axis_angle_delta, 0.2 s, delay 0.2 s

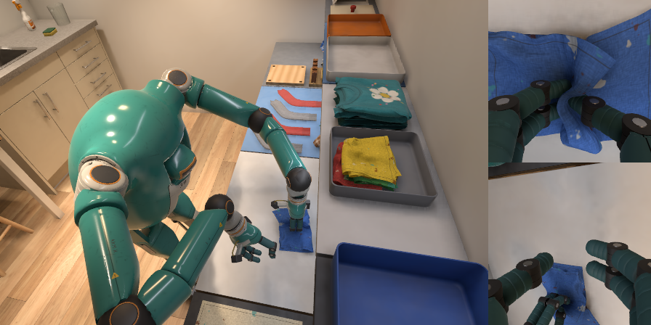R 451 -201 117, 46 0 -89, -89 0 -46, 31, tips 0 -24 145, 12 23 147, -12 24 147. L 530 -23 21, 2 -3 -100, -13 99 -3, 0, tips 0 7 142, 12 -6 144, -12 -7 144. Base. Camera 526 -557 877, -20 67 -71, 97 22 -7

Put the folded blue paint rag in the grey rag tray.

right position: 0.0 0.0 0.0; gripper: 3.1; thumb: 0.0 0.0 0.0; index: 0.0 0.0 0.0; middle: 0.0 0.0 0.0
left position: -0.4 -0.1 4.4; rotation: 0.34 -0.93 -0.11 4.2; thumb: 0.0 -2.1 -1.2; index: 0.0 1.8 -0.9; middle: 0.0 1.9 -1.0
base: 0.0 0.0 0.0
